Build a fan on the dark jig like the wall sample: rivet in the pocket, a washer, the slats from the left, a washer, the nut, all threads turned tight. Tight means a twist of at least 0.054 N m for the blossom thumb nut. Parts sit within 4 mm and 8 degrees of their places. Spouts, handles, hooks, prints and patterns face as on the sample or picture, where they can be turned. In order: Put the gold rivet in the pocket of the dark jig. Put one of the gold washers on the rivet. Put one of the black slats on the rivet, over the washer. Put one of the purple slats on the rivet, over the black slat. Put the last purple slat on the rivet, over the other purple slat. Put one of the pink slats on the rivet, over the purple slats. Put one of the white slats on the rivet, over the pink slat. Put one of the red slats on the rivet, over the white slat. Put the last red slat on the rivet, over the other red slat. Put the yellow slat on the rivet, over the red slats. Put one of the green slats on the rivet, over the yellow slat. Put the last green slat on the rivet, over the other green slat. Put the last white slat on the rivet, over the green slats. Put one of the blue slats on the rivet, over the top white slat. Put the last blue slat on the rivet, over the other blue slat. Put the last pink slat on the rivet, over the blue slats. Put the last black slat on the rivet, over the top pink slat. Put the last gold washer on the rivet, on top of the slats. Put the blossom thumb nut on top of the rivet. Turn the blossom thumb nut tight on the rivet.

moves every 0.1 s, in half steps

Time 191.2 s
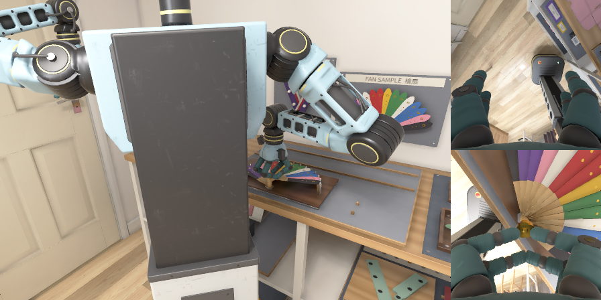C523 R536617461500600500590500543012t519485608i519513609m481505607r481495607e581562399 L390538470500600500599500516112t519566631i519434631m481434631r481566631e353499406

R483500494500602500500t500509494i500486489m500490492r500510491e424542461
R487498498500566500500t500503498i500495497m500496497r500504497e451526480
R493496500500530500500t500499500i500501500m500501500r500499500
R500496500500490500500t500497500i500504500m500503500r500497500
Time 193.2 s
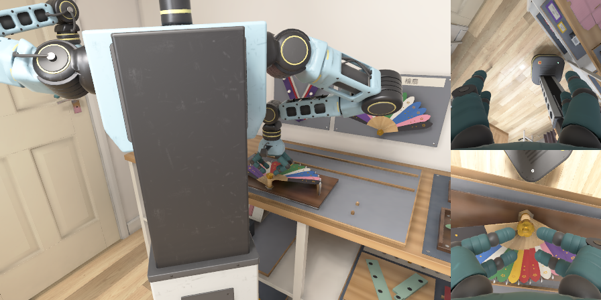C523 R535617470500600500405500532025t519480609i519521609m481520609r481480609e598542431 L390538470500600500599500516112t519566631i519434631m481434631r481566631e353499406

R476500498501342502500
R475500494501342502500
R477500488501342502500
R481500483500342500500
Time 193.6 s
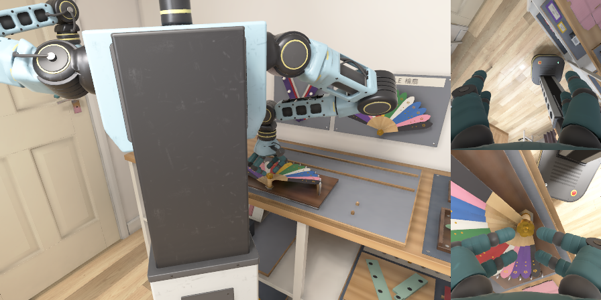C523 R532617469500600500414500450025t519480609i519521609m481520609r481480609e597543435 L390538470500600500599500516112t519566631i519434631m481434631r481566631e353499406

R483500480500342500500
R489500477500342500500
R492502475500346500500t500504500i500495500m500495500r500505500
R497502476500366500500
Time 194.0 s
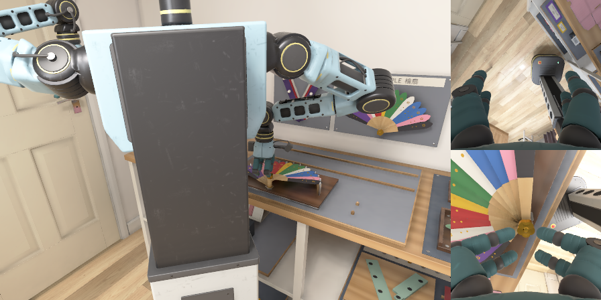C523 R529617466500600500481500402024t519480609i519520609m481519609r481481609e597542437 L390538470500600500599500516112t519566631i519434631m481434631r481566631e353499406

R502502480500392500500t500504500i500495500
R502500487500430500500t500504500i500495500m500495500r500505500
Rt500504500i500495500m500495500r500505500
Rt500504500i500495500
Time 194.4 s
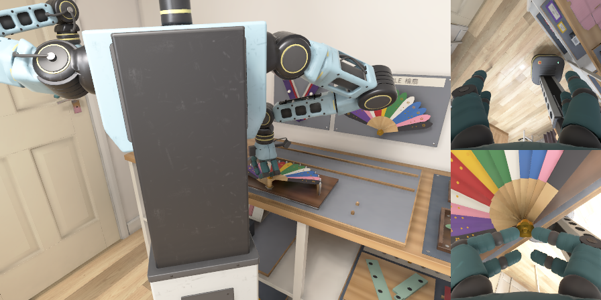C523 R529617464500600500528500404013t519485609i519514609m481513609r481487609e598540438 L390538470500600500599500516112t519566631i519434631m481434631r481566631e353499406

Rt500501500i500501500m500495500r500505500
Rt500499500i500501500m500495501r500505501
hold
Rm500495500r500505500
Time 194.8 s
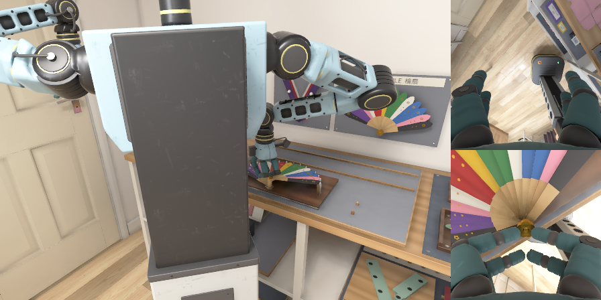C523 R529617464500600500530500405013t519485609i519514609m481508609r481492609e598540438 L390538470500600500599500516112t519566631i519434631m481434631r481566631e353499406

Rt500503499i500496498m500497498r500503498
Rt500508495i500489493m500491492r500508492
Rt500512492i500484488m500486487r500514487
Rt500512491i500482486m500485486r500515486
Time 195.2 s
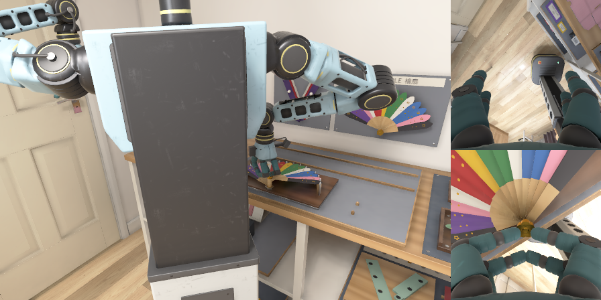C523 R529617464500600500530500405011t519486609i519514609m481505607r481495607e598540438 L390538470500600500599500516112t519566631i519434631m481434631r481566631e353499406

Rm500487488r500514488
R502500499500504500500
R501500502500522500500
R499500505500546500500
R500500512500580500500
